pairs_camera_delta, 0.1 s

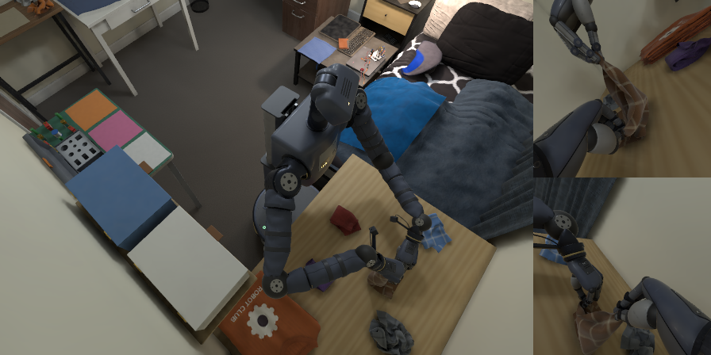R 471 355 1083, 20 47 86, 94 14 -30, 0, tips 14 43 125, 22 49 125, 6 50 127, -13 47 122, -27 49 109. L 552 377 1227, -13 70 71, 43 -60 67, 0, tips 13 -55 118, 19 -58 126, 2 -52 124, -12 -49 121, -28 -51 109. Base. Camera 1310, -3 -44 -90

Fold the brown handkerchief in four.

R: position x=+3 y=-5 z=-6 rotation rx=+0.0 ry=+0.3 rz=-0.1 grip=+1 thumb thumb_x=+6 thumb_y=+38 thumb_z=-19 index index_x=-3 index_y=-19 index_z=-10 middle middle_x=-1 middle_y=-13 middle_z=-7 little little_x=+0 little_y=+0 little_z=+0 | L: position x=+5 y=-17 z=-14 rotation rx=+0.6 ry=-1.2 rz=-2.5 thumb thumb_x=+6 thumb_y=-15 thumb_z=-9 index index_x=+1 index_y=+21 index_z=-9 middle middle_x=+2 middle_y=+7 middle_z=-3 ring ring_x=+0 ring_y=+0 ring_z=+0 little little_x=+0 little_y=+0 little_z=+0 | base forward=+0 left=+0 turn_left=+0.0
